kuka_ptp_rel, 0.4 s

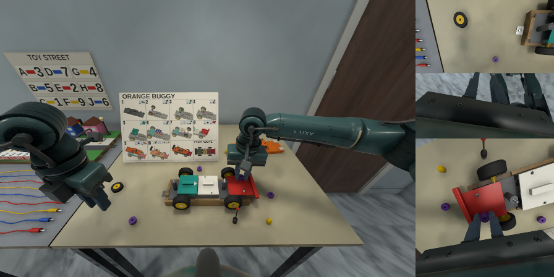R joints 93 35 -94 106 -88 87 -105, 432 -115 65, 0 0 -100, 7 100 0, 20. L joints 132 71 -120 137 -74 88 50, 300 259 128, 0 -1 -100, -22 -98 0, 25. Torso joints 276. Base. Head 0 35. Camera 117 0 442, 82 0 -57, 0 -100 0

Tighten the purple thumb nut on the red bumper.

R: PTP_REL {A1 0.30, A2 0.23, A3 -0.39, A4 0.11, A5 0.27, A6 -0.56, A7 47.15}
R: GRIP(10.6)
